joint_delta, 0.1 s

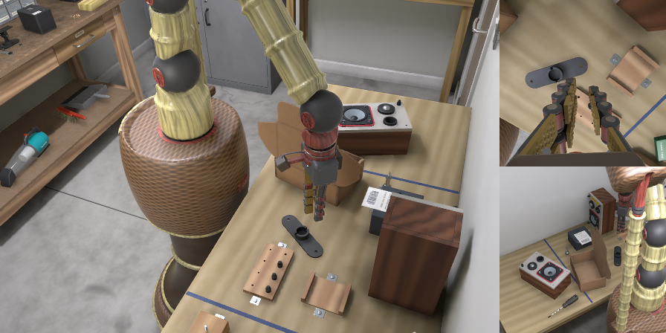R joints 23 7 31 100 0 43 -62, 497 -197 172, -1 1 -100, 63 -78 -1, 17. Torso joints 286. Base. Camera 692 -876 935, -35 66 -66, 91 41 -7

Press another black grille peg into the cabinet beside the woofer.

R548526526514496436386500 T503 B500500500
